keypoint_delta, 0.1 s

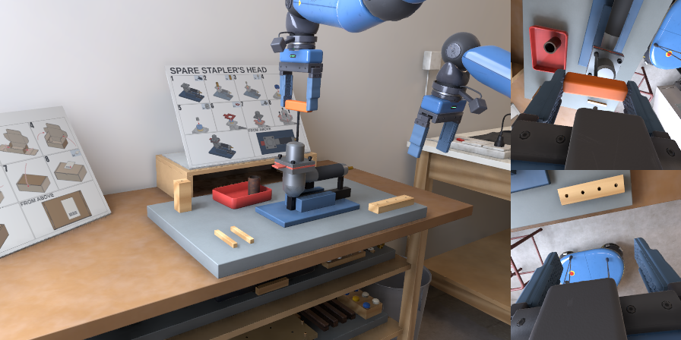R 406 216 1001, -11 98 17, 84 0 55, 94. L 104 124 1047, 0 100 0, 64 0 -77, 75. Base. Camera 419, 1 27 96, 100 -2 0

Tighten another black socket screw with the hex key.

R500500500 L499501500460501491542501510 B500500500
